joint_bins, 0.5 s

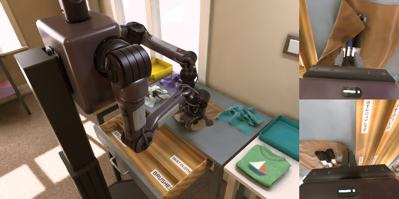R joints -3 -6 -10 99 74 -103 -153, 392 -142 863, 0 33 -94, -100 0 0, 2. L joints 75 -5 -112 53 -65 0 61, 501 -35 855, -1 0 -100, 100 0 -1, 30. Torso joints 847. Base. Camera -178 -685 1613, 45 67 -59, 78 -61 -10

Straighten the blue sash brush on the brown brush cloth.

128 128 128 128 128 128 128 9 118 121 123 110 135 130 121 61 128 128 128 128
